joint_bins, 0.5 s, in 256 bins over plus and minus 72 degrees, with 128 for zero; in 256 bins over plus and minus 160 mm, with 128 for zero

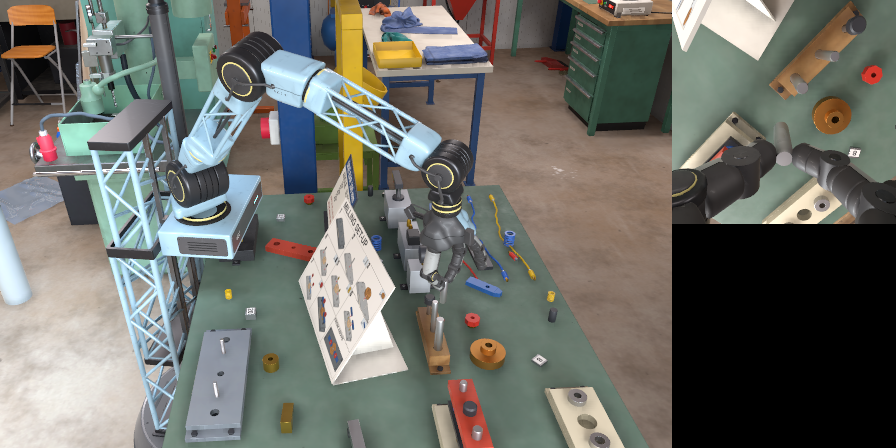R joints 42 35 21 80 -9 66 -73, 734 -352 290, 5 4 -100, 61 79 6, 10, tips 0 -18 175, 30 95 176, 0 16 177, -30 95 176. Torso joints 558. Base. Camera 661 -1439 1103, -13 84 -53, 99 13 -2

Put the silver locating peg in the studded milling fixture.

146 114 128 144 133 126 110 0 128 128 128 128 128 128 128 128 128 128 128 128 128 128 128 128
